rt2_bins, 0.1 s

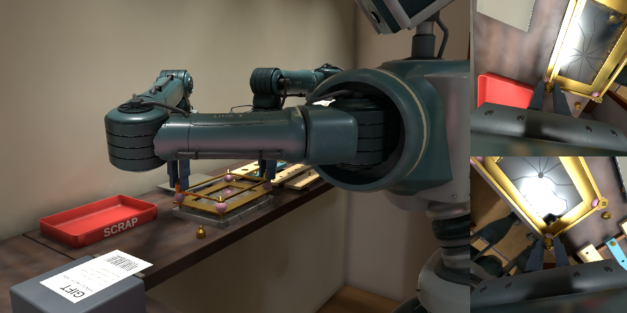R 347 16 923, 0 0 -100, 91 -40 0, 20. L 457 192 925, 1 0 -100, -99 -11 -1, 17. Base. Camera -194 821 1191, 60 -76 -23, -79 -62 -2

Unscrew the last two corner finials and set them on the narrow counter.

0 128 128 128 128 128 94 182 128 128 128 128 128 95 193 128 128 128
